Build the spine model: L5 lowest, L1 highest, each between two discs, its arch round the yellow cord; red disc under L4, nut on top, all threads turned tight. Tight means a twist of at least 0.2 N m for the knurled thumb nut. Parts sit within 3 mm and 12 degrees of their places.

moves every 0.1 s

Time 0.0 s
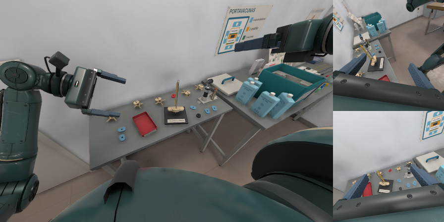C546 R565527338468538587594504533110e623569279 L468561319589543517497542409110e404590260

R500500500500500500460
R492503504500498500460
R481509511499494499460
R468514518499489498500
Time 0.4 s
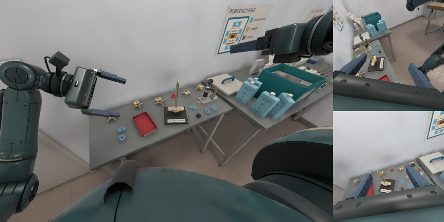C546 R559530341463539584592503538083e623568279 L468561319589543517497542409110e404590260

R459517523499486498500
R457519522499486498500
R461519517499487498500
R463518513499487499500e508461500
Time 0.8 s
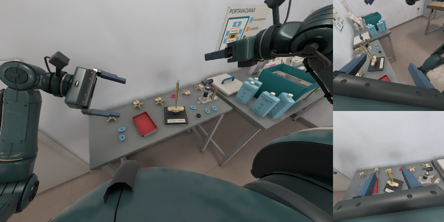C546 R544538349451542576584501554065e626558280 L468561319589543517497542409110e404590260

R469517510499489499500e503474505
R474516506499491499500e492503516
R475516505499491499500
R473518505499491498500
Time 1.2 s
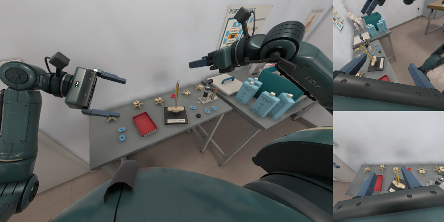C546 R530546353440545566574500567065e624556286 L468561319589543517497542409110e404590259

R466525502498490497500
R459532500497488497500
R457536496497487497500
R459537492497488496500
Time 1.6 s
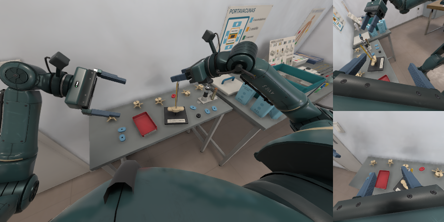C546 R513561352432551552561500579065e612568296 L468561319589543517497542409110e404590259

R460538489497488496500
R461539488497488496500
R461540487497488496500
R461539487498488496500
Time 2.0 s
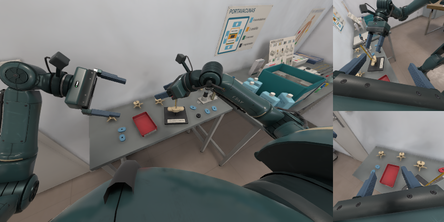C546 R497576347428557539547500588065e600578302 L468561319589543517497542409110e404590259

R461539486498488496500
R462539487498488496500
R462539487498488495500
R461539487498488495500
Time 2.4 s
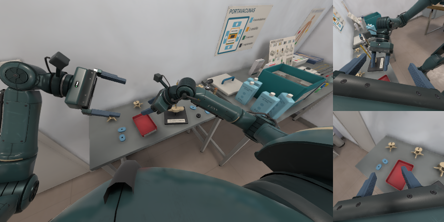C546 R478596341426564521528500596065e587586305 L468561319589543517497542409110e404590259

R462538487499488496500
R462538487499488496500
R462539487499488495500
R462539487499488495500
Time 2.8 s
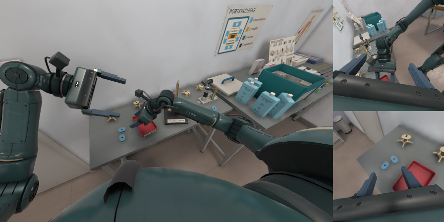C546 R461613335428570507510500600065e572590307 L468561319589543517497542409110e404590260

R462538487500488496500
R464536487500488496500
R471531489500490496500
R479523492500493497500
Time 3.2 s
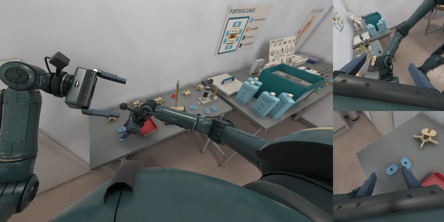C546 R447628331433574495493500600065e556592308 L468561319589543517497542409110e404590259

R489511496
hold
R500500501
hold
hold
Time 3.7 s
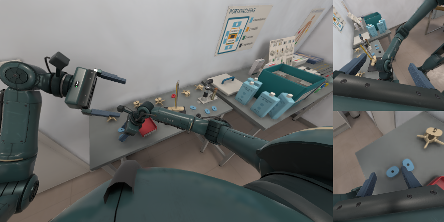C546 R445630330433574494492500600065e552592307 L468561319589543517497542409110e404590260

R496510502500500500494
R492520504
R490525504500501500500
R490525503
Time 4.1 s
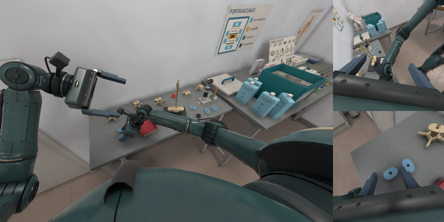C546 R442637332433574495492500600059e548594306 L468561319589543517497542409110e404590259

R492520502
R494513501
R497506500
hold
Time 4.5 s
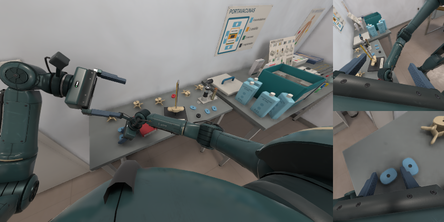C546 R440643332433575495492500600059e544595304 L468561319589543517497542409110e404590260

hold
R500501500500500500483
hold
hold
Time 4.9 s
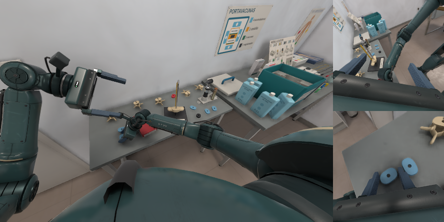C546 R440643332433574496493499600046e544595304 L468561319589543517497542409110e404590259

hold
hold
R500501500499500500496
hold
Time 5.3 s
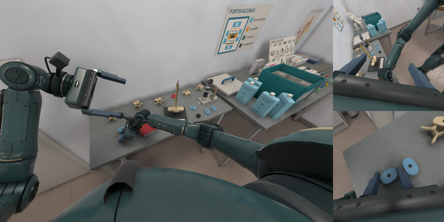C546 R440643332433574495492500600045e544595304 L468561319589543517497542409110e404590260

hold
R504487500500502499505
R510474501500506499500
R523466503500515500500e530502502
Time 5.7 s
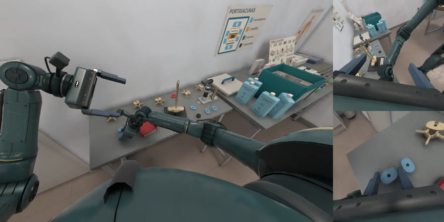C546 R442638332434575498497500600045e548594306 L468561319589543517497542409110e404590259

R537466504500525499500e540508496
R544466505500530499500e540509492
R546466505500532500500
R546467506500531500500
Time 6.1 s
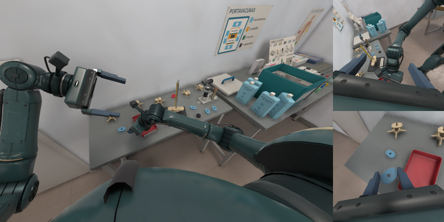C546 R462620334439574528542500591045e564597302 L468561319589543517497542409110e404590260

R547467507500531499500
R547467510500532499500
R546466513500532499500
R544465517500532499500e503487513
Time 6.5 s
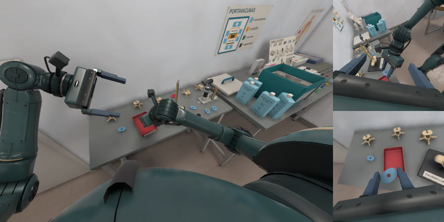C546 R479607337455574550575500566045e571598300 L468561319589543517497542409110e404590260

R543465520500533499500e504473525
R541465523499533499500e503464531
R539465526499531499500e502459531
R537465529499531498500e501456529
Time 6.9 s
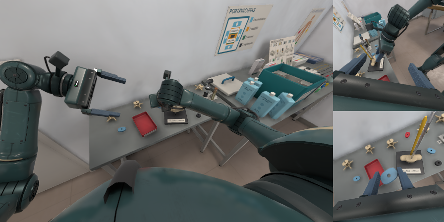C546 R499589349488574566598500518045e573584312 L468561319589543517497542409110e404590260

R535465530499531499500e500455525
R534464531500530499500e502450523
R532467529500528499500e506440520
R527472523500524499500e508443514
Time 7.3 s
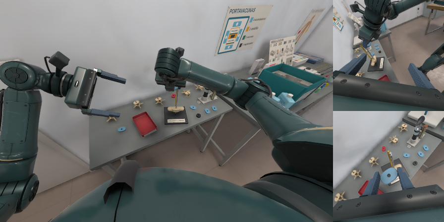C546 R514575362518574564596500473045e575561322 L468561319589543517497542409110e404590260

R520479516500518500500e506456507
R510489509500510500500e503477503
R503496503e501493501
hold
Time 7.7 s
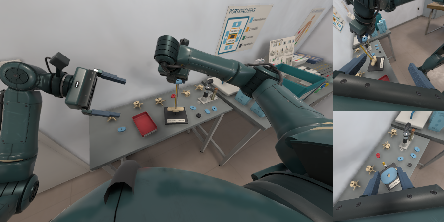C546 R518571365526574561592500461045e576549324 L468561319589543517497542409110e404590259

R499500500
R499500502
R501501509e503493500
R503501517e505486500
